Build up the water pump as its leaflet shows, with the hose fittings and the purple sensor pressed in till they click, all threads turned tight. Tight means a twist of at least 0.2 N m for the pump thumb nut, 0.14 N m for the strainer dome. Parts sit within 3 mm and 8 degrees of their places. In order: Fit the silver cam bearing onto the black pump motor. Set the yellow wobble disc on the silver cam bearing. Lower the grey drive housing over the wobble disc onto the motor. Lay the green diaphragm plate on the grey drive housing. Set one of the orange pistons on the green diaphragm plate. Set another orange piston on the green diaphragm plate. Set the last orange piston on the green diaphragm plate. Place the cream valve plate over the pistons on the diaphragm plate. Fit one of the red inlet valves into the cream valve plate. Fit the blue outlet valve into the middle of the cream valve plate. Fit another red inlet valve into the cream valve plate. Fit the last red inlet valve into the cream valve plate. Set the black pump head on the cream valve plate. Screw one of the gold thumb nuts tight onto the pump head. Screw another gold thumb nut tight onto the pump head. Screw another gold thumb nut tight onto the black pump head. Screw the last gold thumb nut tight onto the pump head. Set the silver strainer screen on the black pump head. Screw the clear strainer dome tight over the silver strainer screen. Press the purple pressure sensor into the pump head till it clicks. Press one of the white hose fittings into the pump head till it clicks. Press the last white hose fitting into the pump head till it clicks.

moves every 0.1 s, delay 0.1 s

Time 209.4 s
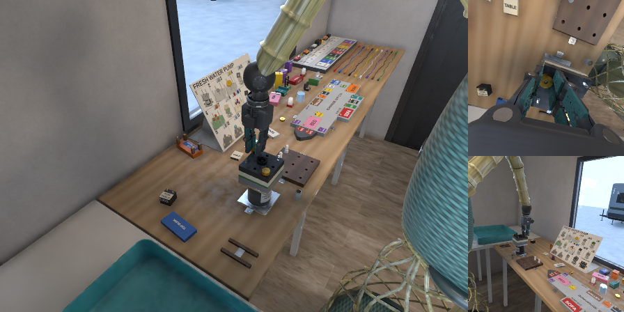C539 R514633432499600499585500447022e579474428

R501500501500499499509
hold
hold
R501500500501496500500
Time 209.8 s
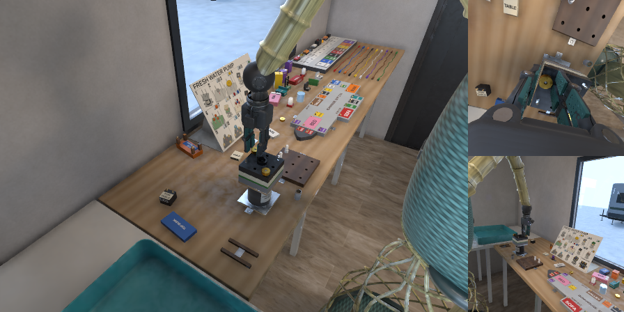C539 R514633432500600499585500447031e579474428

R501500500501478500500
R500500499500459500500
R500501500499450500500e508507539
R500500501499449500500
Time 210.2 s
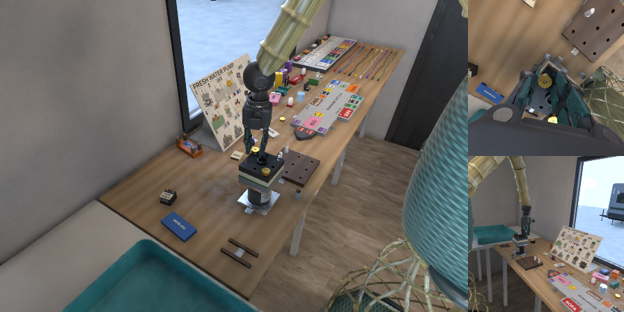C539 R514633432500600500599500487031e580475433

R500500500500449500500e509510540
R500500498500449500500
R500500499500449500500
R500500500500449500500e510517539
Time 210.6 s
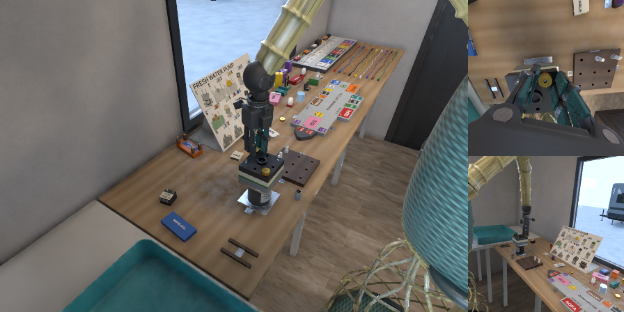C539 R514633432500600500572500569031e584481455

R500500500499449500500
R500500500499450500500
R500500500500450500500e507520533
R499500499500449500500
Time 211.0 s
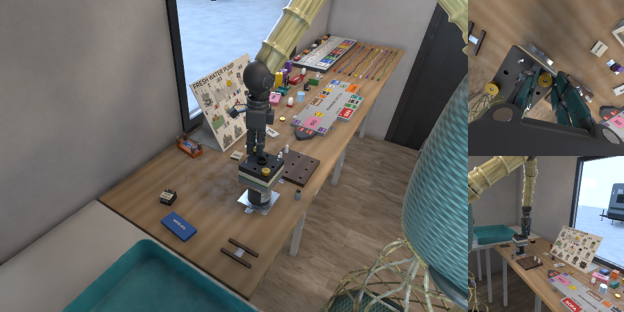C539 R515633432500600500503500600031e588489472

R499500499499449500500e508523531
R500500499499449500500
R500500499500449500500e507523526
R500500499500449500500
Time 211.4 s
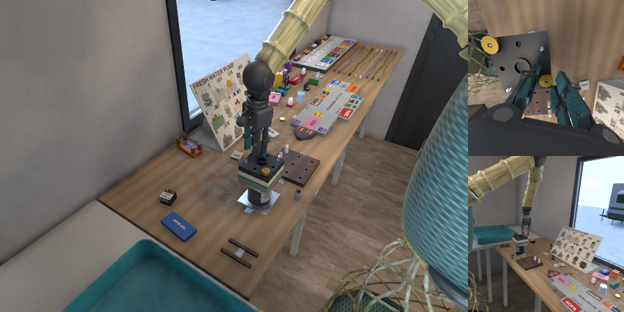C539 R514633432500600500438500579031e591497481

R500500500499449500500
R500500500499450500500e506521520
R500500499500449500500
R500500499500449501500e504519515
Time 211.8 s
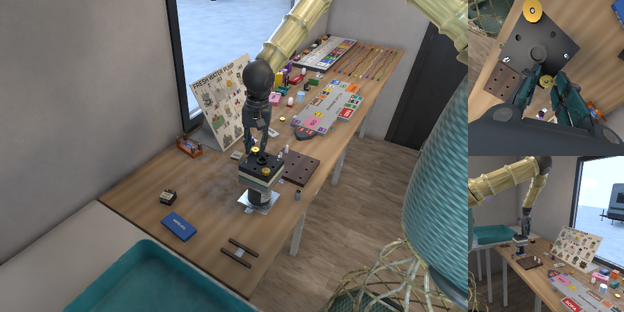C539 R514633432500600500401500513031e593507491

R500500499500449501500
R500501500500449500500e504519514
R500500500500449500500
R500500500499453500500e503516510
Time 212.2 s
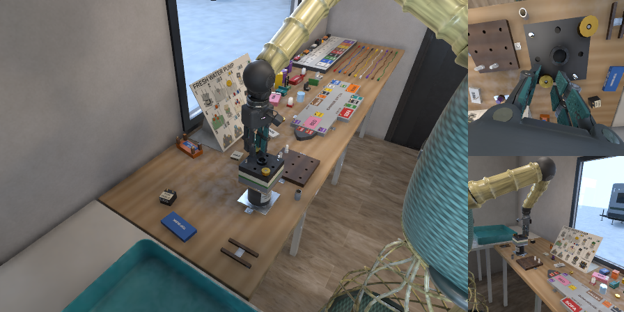C539 R514633432500600500427500431031e595516498

R500499499500471500500
R500500499500490500500
R500500499
hold
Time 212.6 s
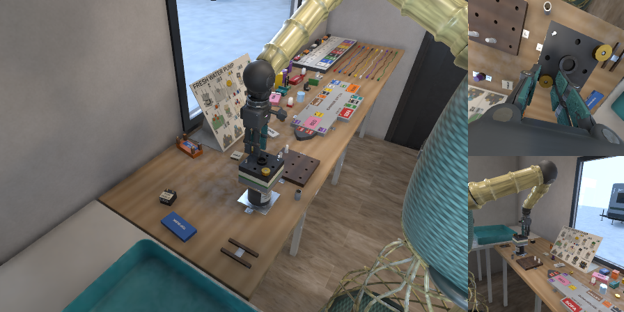C539 R514633432500600500448500415031e595518500

hold
hold
R500500500
hold
hold
R500500500500500500481
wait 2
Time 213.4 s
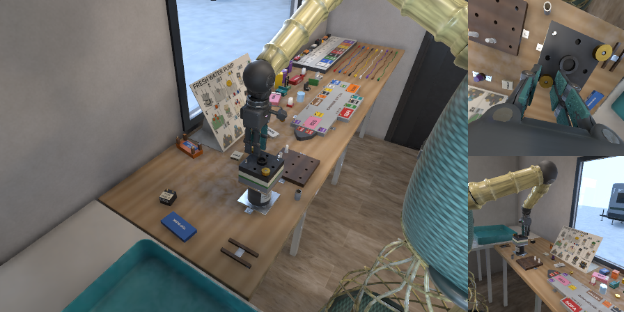C539 R514633432500600500448500415023e596519500

hold
R501500500500512500500e499499499
R501500500500532500500
R501500500500546500500e497486490
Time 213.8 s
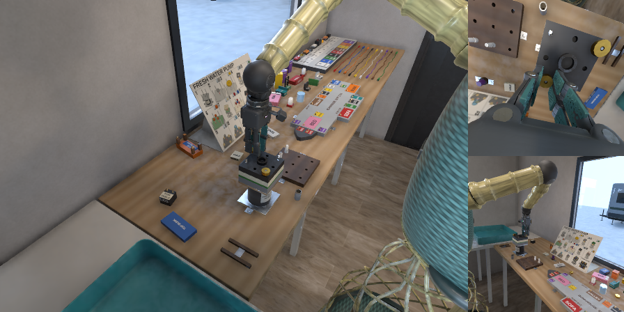C539 R514633432500600500436500423022e596518500

R501500500501551499500
R501500501501552499500e496483487
R501500501501552499500
R501500501501552499500e495481485
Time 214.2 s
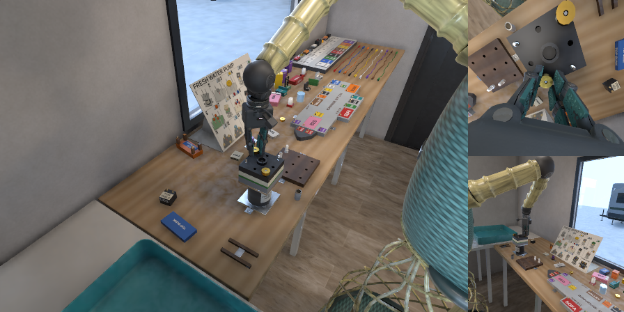C539 R514633432499600500401499489022e594511495

R501500501501552499500
R501500501501552499500e494479481
R502500501501552499500
R502500501500551499500
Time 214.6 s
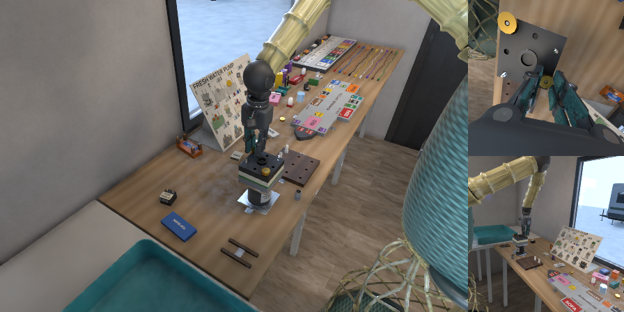C539 R514633432499600500422500563022e592503488

R502500501500552499500e494478475
R502500501501552499500
R502500501501552498500e491479470
R502500501501552498500
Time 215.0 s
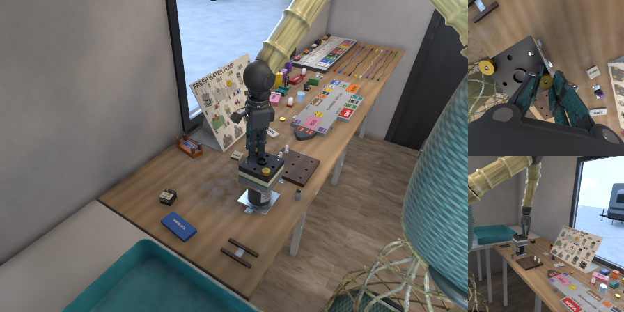C539 R514633432499600499499501600022e589491474

R502500501501551499500e491479466
R502500501501552499500
R502500501501552499500
R502500501501551499500e490482460
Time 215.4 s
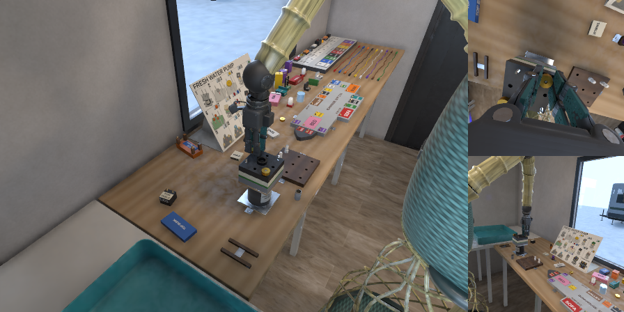C539 R514633432499600499563501578022e586484463

R502500501501551499500
R502500501501552499500e490487458
R502500501502552498500
R502500501502552498500e490491458
